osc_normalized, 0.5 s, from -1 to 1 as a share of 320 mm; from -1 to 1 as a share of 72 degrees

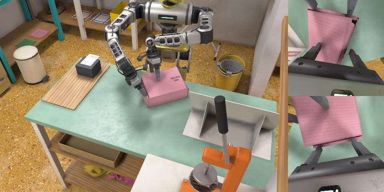R 544 -71 85, -22 35 -91, 85 53 0, 95. L 449 -11 103, 29 18 -94, -79 -50 -34, 90. Base. Camera 1598 202 1062, -70 -17 -69, -22 98 -2

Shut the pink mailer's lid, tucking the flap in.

[-0.051, -0.156, 0.173, 0.017, -0.043, -0.019, -0.44, -0.003, -0.004, -0.090, 0.000, 0.000, 0.000, -0.63, 0.000, 0.000, 0.000]
